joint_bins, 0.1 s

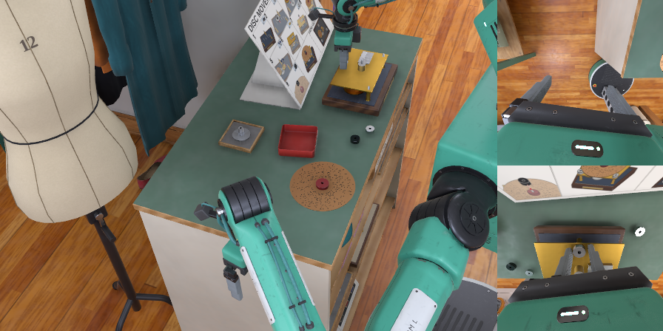R joints 105 53 -109 100 -82 82 -157, 593 -310 90, -1 0 -100, 38 -92 0, 31. L joints -51 84 79 125 104 -115 33, 348 488 224, 0 0 -100, 0 -100 0, 110. Torso joints 608. Base. Camera -75 965 1209, 44 -52 -73, -82 -57 -9

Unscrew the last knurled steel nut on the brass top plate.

128 128 128 128 128 128 131 89 128 128 128 128 128 128 128 255 128 128 128 128
